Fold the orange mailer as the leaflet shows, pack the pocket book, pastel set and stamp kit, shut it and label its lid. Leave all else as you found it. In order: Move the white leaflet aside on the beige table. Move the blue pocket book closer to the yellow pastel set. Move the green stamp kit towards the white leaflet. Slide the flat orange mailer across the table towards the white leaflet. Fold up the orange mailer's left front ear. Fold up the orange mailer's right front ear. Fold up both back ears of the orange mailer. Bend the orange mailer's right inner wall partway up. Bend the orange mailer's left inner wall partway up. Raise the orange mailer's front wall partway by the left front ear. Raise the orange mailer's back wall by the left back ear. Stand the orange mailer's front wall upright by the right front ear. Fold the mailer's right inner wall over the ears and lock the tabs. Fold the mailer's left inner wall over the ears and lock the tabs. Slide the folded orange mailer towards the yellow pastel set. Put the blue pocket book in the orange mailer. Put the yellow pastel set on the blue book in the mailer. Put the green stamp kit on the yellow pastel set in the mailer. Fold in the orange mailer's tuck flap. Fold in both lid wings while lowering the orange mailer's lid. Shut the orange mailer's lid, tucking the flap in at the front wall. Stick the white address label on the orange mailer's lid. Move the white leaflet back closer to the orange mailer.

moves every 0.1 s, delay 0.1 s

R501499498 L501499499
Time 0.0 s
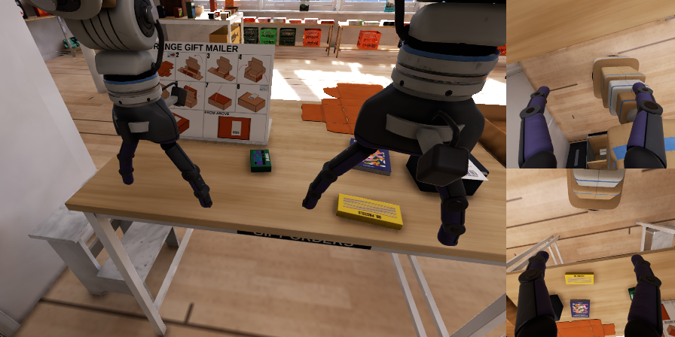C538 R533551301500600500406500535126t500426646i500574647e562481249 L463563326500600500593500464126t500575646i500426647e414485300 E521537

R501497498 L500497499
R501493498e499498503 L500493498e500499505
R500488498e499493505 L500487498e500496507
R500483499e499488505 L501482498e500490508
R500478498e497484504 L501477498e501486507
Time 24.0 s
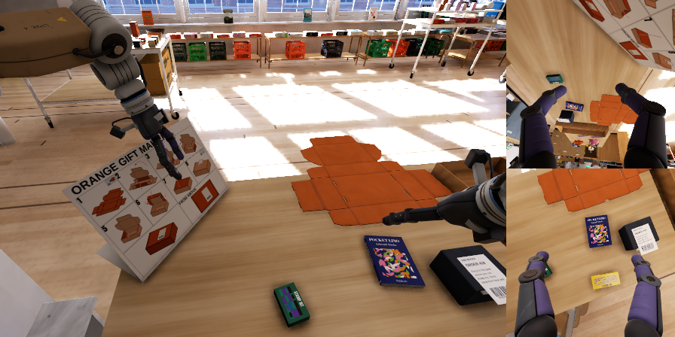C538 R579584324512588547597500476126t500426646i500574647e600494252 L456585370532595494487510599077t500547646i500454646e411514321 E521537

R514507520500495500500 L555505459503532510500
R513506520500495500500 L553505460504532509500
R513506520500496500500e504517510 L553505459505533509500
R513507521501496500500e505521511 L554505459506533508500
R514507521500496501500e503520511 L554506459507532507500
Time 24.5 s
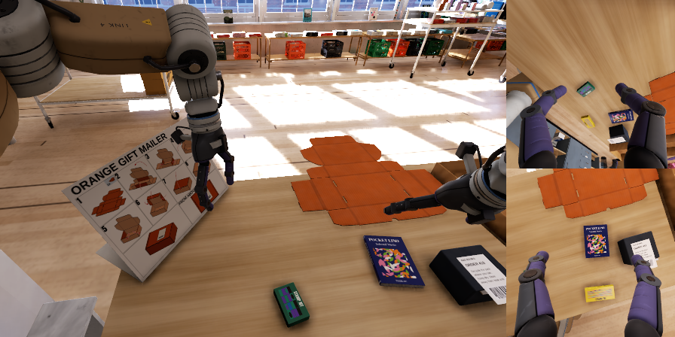C538 R586588335508588547599499484126t500426646i500574647e603503256 L483589349508599489543506590077t500547646i500454646e432509323 E521537

R513506520500496501500 L553506459508532507500
R512506521500496500500 L552505459509532506500
R512507521501496499500 L552505459510532504500
R512506521501495500500e496521513 L550506459510532503500
R512506519500496500500e495522513 L547506461510531502500
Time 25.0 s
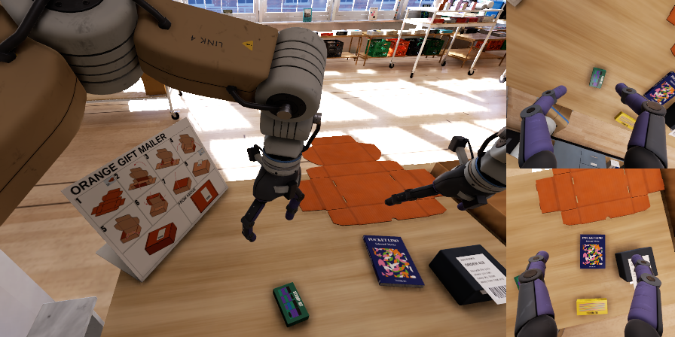C538 R592592347504588547600500491126t500426646i500574647e602510262 L510592330495600505585502553077t500547646i500454646e460505315 E521537

R507503512 L530503475506520501500
L510500491
L499499499
hold
L498499499500500499500
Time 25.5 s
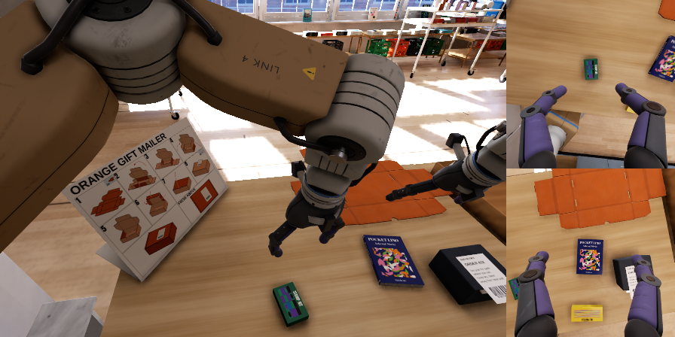C538 R595594352503588547600500494126t500426646i500574647e600515265 L521594321495599513595501531077t500547646i500454646e473505307 E521537

hold
R499499498
hold
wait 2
R498500499 L498500500
R498504499e499508502 L498504499e501507500
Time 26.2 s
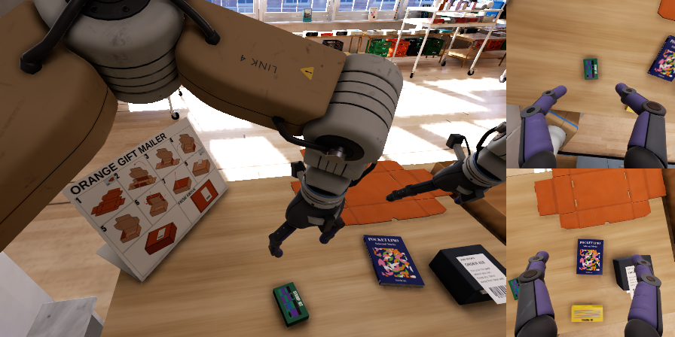C538 R595594351503588547600500494126t500426646i500574647e600515265 L521594321496599513595500531077t500547646i500454646e472505307 E521537

R498510499e499515502 L499510499e501515501
R499516498e500522502 L499516499e501523502
R499521498e500526502 L498522500e501528504
R499526499e500529503 L498527499e502531505
R498525499e500527503 L498526499e502529504
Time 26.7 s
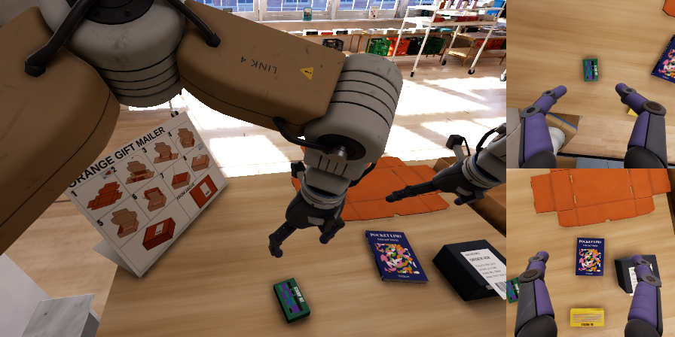C538 R595594351503588547600500494126t500426646i500574647e601516265 L521594322496599513595500531077t500547646i500454646e472506308 E521537

R498522499e499525503 L498522499e502527503
R498520499e499524502 L499520499e501525502
R499521499e499525503 L499521498e501526502
R499521499e500525503 L498521499e501526502
R499521499e500525502 L498521499e501526503
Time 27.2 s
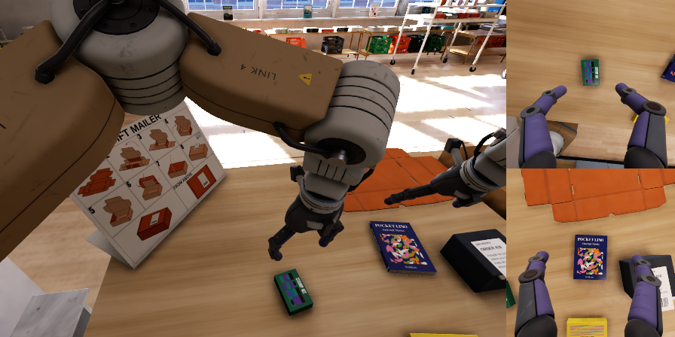C538 R594596351503588547600500494126t500426646i500574647e602517265 L521596321496599513595500531077t500547646i500454646e472508309 E521537

R498519498e500524502 L498520499e501524502
R498519498e500524502 L499520499e501524502
R498519499e499523502 L499519499e501524502
R499520499e499524503 L499520499e501525503
R499521499e500525503 L498521499e501526503
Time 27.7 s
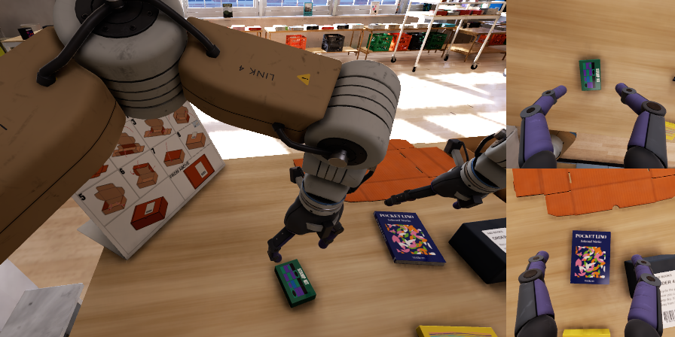C538 R594596350503588547600500494126t500426646i500574647e602518264 L520596320496599513595500531077t500547646i500454646e472509310 E521537

R499518499e500523502 L498519499e501524503
R499518499e500523502 L498519499e501525503
R499517499e500523502 L499518499e501525503
R499514499e500521502 L499515499e501523502
R499507499e500515501 L498508500e500516501
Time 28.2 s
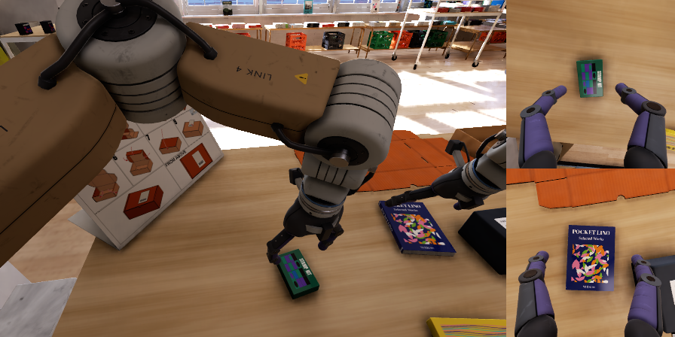C538 R594596349503588547600500494126t500426646i500574647e603518264 L520595319496599513595500531077t500547646i500454646e472511310 E521537

Le500508501
hold
hold
L499500499
hold
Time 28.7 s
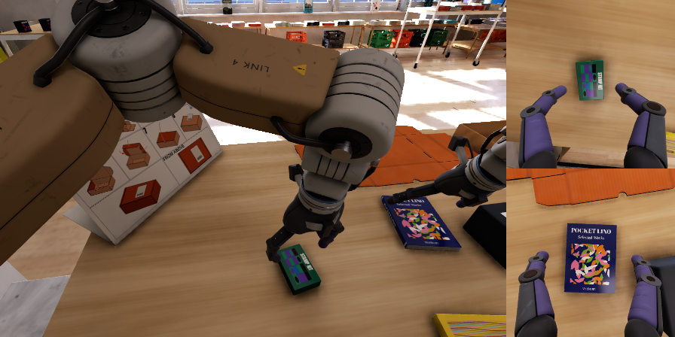C538 R594593348503588547600500494126t500426646i500574647e603517263 L519593319496599513595500531077t500547646i500454646e471510310 E521537

R498503498t500503500i500498500 L499503499t500498500i500502500
R498513497500499500500t500510503i500485504 L498513499500498500500t500491500i500513500e503506501
R498523497t500503500i500497500 L498523499t500498500i500503500e504508501
R499525498t500511503i500482504 L499525499t500488499i500517498e505507500
R499522499t500499499i500502499 L499522499500499499500t500501500i500496500e505507500
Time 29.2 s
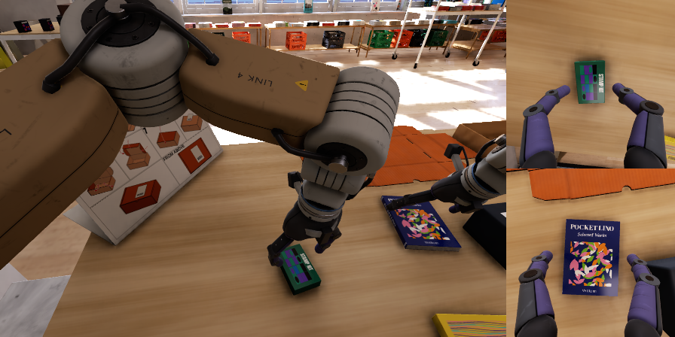C538 R593599348502588547600500495117t500432648i500565649e604520264 L519598319495599513595500533064t500542646i500461646e472512311 E521537

R499516499t500497499i500505498 L498517498
R498512498 L498512498
R499505499i500506498 L499506499
R499501499t500499499
Ri500501499
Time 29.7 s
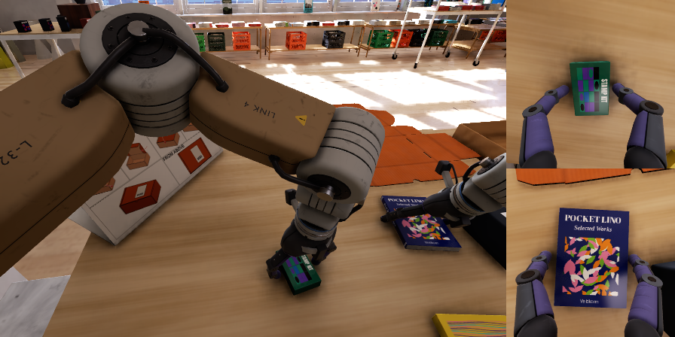C538 R593607348502588547600500495123t500430647i500569647e604525265 L519607318496599513594500533068t500542646i500458646e473515311 E521537

hold
hold
hold
L497499501
R498498500 L496499502
L496499501
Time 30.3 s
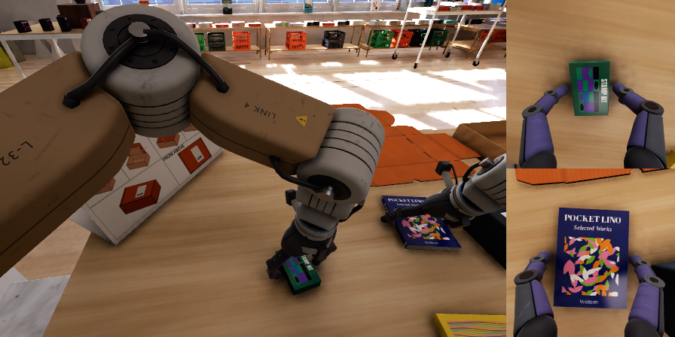C538 R593607348502588547600500495124t500430646i500570646e604525265 L519607319496599513594500533068t500543646i500457646e473515311 E521537

hold
hold
hold
Rt500506500i500494500 Lt500495500i500505500
hold
Ri500494500 Lt500495500i500505500
